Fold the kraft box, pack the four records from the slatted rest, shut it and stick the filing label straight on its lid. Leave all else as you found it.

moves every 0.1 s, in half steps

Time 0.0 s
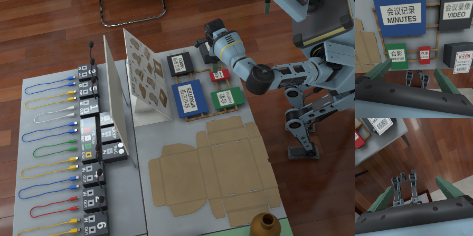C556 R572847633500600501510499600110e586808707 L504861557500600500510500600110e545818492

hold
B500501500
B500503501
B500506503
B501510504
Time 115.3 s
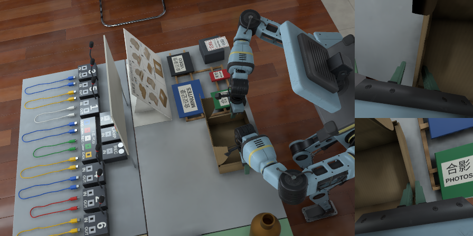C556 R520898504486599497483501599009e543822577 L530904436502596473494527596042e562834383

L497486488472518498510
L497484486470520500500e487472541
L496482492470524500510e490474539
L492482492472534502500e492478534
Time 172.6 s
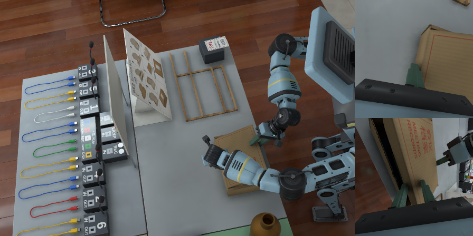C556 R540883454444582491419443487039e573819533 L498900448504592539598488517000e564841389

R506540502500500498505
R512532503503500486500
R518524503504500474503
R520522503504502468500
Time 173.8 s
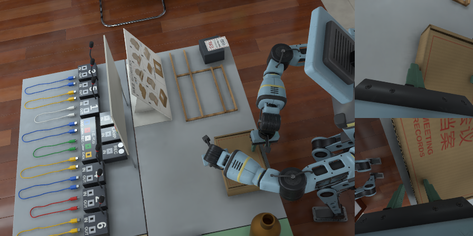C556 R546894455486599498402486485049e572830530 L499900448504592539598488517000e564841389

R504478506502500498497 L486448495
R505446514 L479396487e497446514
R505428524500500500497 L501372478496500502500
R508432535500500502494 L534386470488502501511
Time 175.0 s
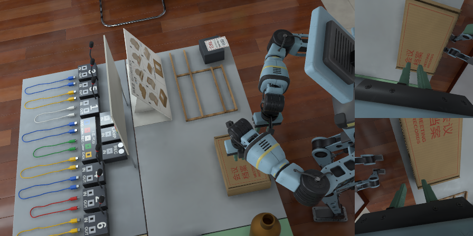C556 R548874464487599499402486484040e573819540 L520867431501600500599499517018e574816374

hold
hold
hold
R498500500
R496496502496498498500
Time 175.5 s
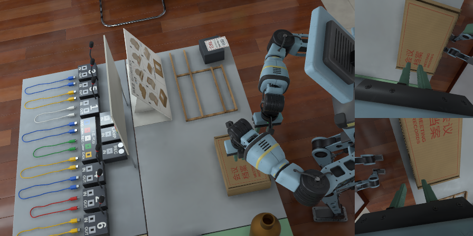C556 R548874464486599499402486484040e573819540 L520867431501600501599499517018e574816374

R492492504492496498500
R484488507488494497500
R475486511482492497500e496528538
R467482520478492497500e493540548
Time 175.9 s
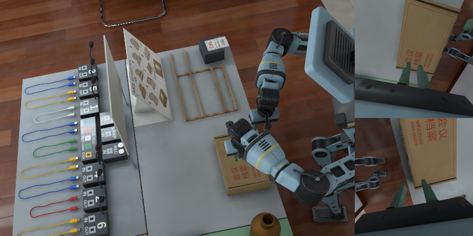C556 R545872465489599489403487481040e572822545 L521867431501600501599499517018e574816374

R460480532476492497500e499546556
R451478543474492498500e502554562
R442478557472492502500e508558569
R435482576472494506500e515560577
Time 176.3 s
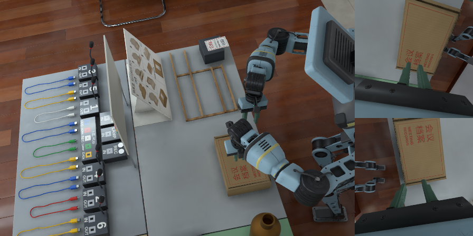C556 R534867475491595469404483478040e573834558 L521867431501600501599499517018e574816374

R428486598471496510500e521564579
R427492620473500512500e531568584
R427498642477502517500e541566585
R434506662483506521500e551564585
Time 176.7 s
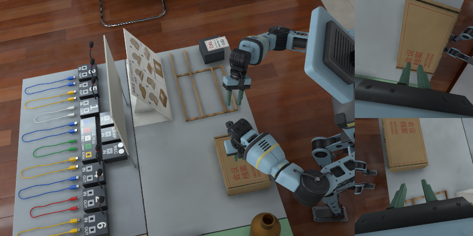C556 R518865501482585451406470482040e579848576 L520867431501600501599499517018e574816374

R445516677489508523500e559560584
R458520692495510524500e569554582
R472522703501512524500e574544577
R490520706507514524500e576536571
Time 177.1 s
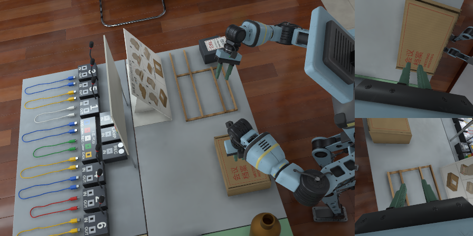C556 R509868543464578449412453490040e594859594 L520867431501600501599499517018e574816374

R506520703513514523500e578528565
R520514694517512521500e577516559
R531508682521510517500e573508551
R538502667523510515500e568504542
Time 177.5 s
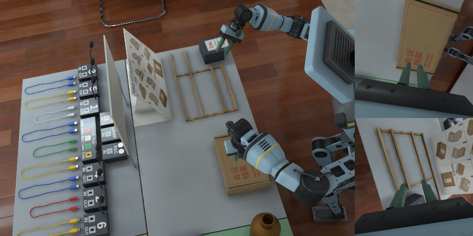C556 R513871586447576463420440491040e611864607 L521867431501600501599499517018e574816374

R543498647523510513500e560500536
R543492625521508509500e554492531
R540488605520506507500e545488525
R533488582518504505500e535490518
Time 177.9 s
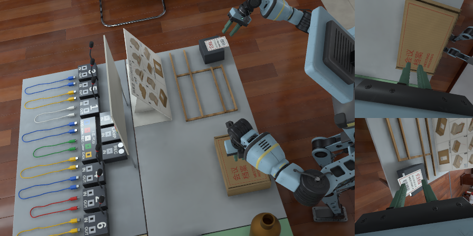C556 R522870615439576478425436486040e623863614 L521867431501600501599499517018e574816374

R526490560514502503500e525490514
R518496537508502502500e516498507
R507496516e508496504
R502500504502500500500e502498502
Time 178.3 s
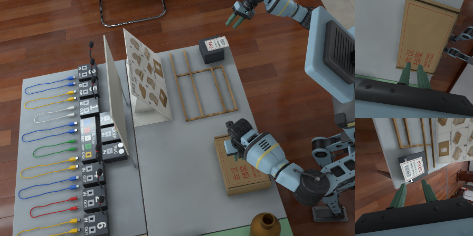C556 R526868624437576484426435482040e627861616 L521867431501600501599499517018e574816374

hold
hold
hold
R504514496495502514500e537506510
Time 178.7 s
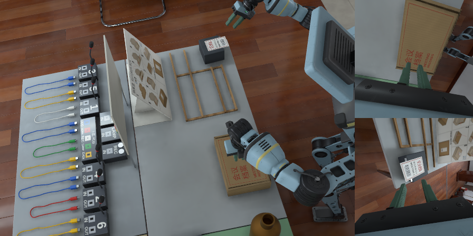C556 R526868624436575485427434482040e627861616 L520867431501600501599499517018e574816374

R506528494492502528500e573518514
R510532495492500534500
R508532492492500536500e566548496
R508532492490500537500e549578477
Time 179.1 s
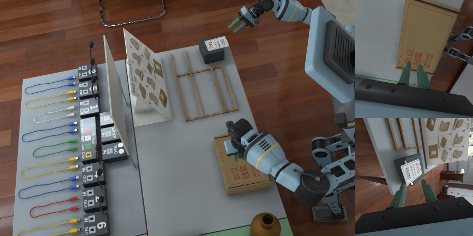C556 R528875622419556481446417487040e642868618 L521867431501600501599499517018e574816374

R508538492490500537500e538592462
R502548494489500541500e529600446
R492556494489500543497
R471556490490502537500
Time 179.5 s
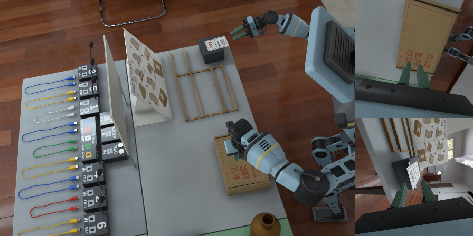C556 R528886621406527477473404494037e648889607 L521867431501600501599499517018e574816374

R451544487492502528500
R451522487497500516500
R463508490500500504477
R478500495
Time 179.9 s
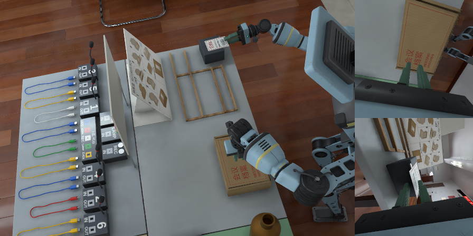C556 R518890619404518477483402496016e640897599 L520867431501600501599499517018e574816374

R492500496500500500477
hold
hold
hold
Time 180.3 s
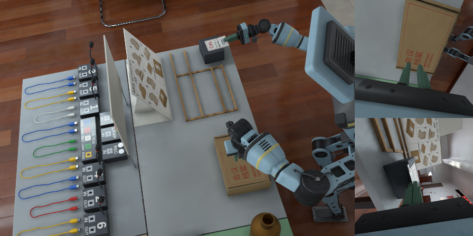C556 R518888618404516477485401496000e639897598 L521867431501600501599499517018e574816374

hold
hold
R502496500
R502478500
R508448502
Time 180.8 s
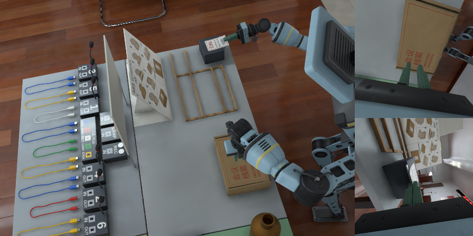C556 R518887618404517477484401496000e639896599 L520867431501600501599499517018e574816374

R514430505
R516432505500500498500
R512442503
R506466500
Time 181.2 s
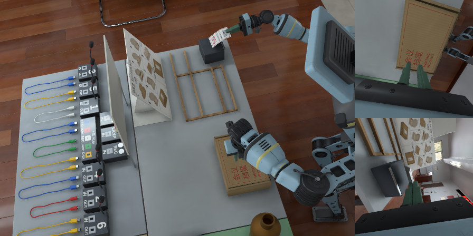C556 R521872619404518477483402496000e641890605 L521867431501600501599499517018e574816374

R502488500
hold
hold
hold
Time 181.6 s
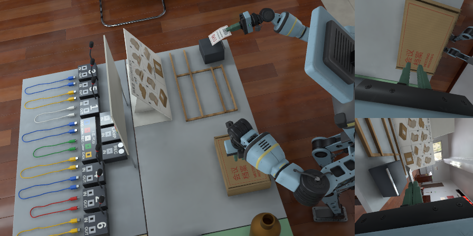C556 R521871619404518477483402496000e641889606 L520867431501600501599499517018e574816374

hold
Re509490511
Re517478519
Re517474521
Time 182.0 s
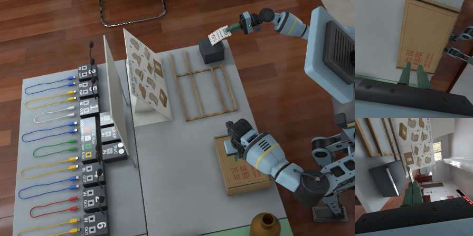C556 R521871619404518477483402496000e643887608 L520867431501600501599499517018e574816374

R504500474
R508502432500502498500
R510500396
R513498377500502498500 L500500500
